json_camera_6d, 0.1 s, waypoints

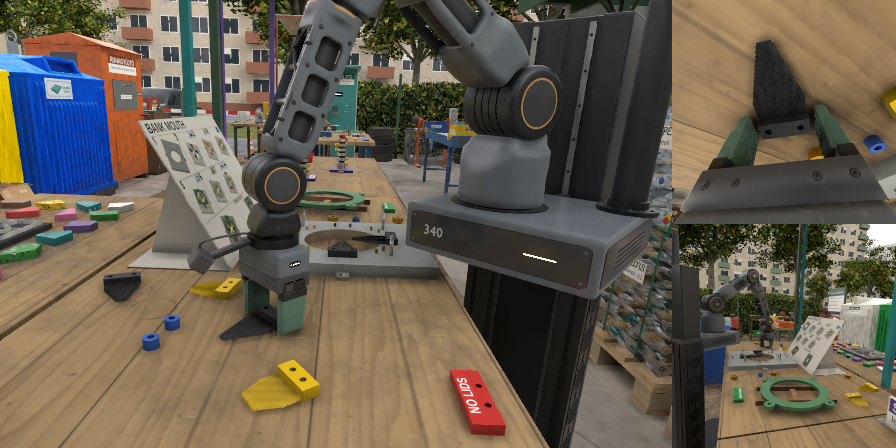R -89 125 627, -4 96 27, -68 -22 70, 70. Base. Camera 302, 3 -96 -26
{"arm": {"position": [-0.089, 0.125, 0.627], "rotation": [-0.729, 0.154, -0.667, -0.683, -0.220, 0.696], "gripper": 0.070}, "base": [0.000, 0.000, 0.000]}

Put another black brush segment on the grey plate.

{"arm": {"position": [-0.089, 0.124, 0.626], "rotation": [-0.721, 0.156, -0.675, -0.692, -0.220, 0.688], "gripper": 0.046}, "base": [0.000, 0.000, 0.001]}
